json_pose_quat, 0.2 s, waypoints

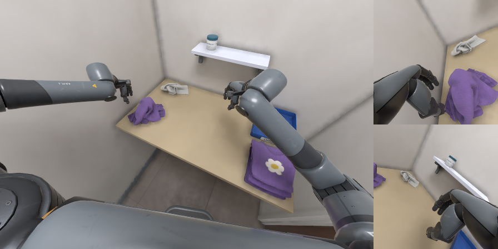R 574 -117 248, 13 9 -99, 98 14 14, 42, tips 17 17 123, 26 76 125, 6 76 124, -15 76 121. L 616 400 180, 0 0 -100, -97 -26 0, 45, tips 17 -16 124, 26 -77 125, 6 -78 125, -15 -78 121. Base. Head 8 52. Camera 125 10 632, 61 9 -79, 14 -99 0
{"right": {"position": [0.574, -0.117, 0.248], "rotation": [0.019, 0.650, 0.755, 0.077], "gripper": 0.042, "thumb": [0.017, 0.017, 0.123], "index": [0.026, 0.076, 0.125], "middle": [0.006, 0.076, 0.124], "ring": [-0.015, 0.076, 0.121]}, "left": {"position": [0.616, 0.400, 0.180], "rotation": [0.001, 0.793, -0.609, 0.001], "gripper": 0.045, "thumb": [0.017, -0.016, 0.124], "index": [0.026, -0.077, 0.125], "middle": [0.006, -0.078, 0.125], "ring": [-0.015, -0.078, 0.121]}, "base": [0.000, 0.000, 0.000], "head": [0.139, 0.908]}

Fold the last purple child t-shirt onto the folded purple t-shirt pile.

{"right": {"gripper": 0.041, "thumb": [0.017, 0.018, 0.123], "index": [0.027, 0.076, 0.124], "ring": [-0.016, 0.076, 0.121]}, "left": {"position": [0.614, 0.415, 0.166], "rotation": [-0.002, 0.825, -0.564, -0.002], "gripper": 0.046, "thumb": [0.017, -0.015, 0.124], "ring": [-0.016, -0.078, 0.121]}}
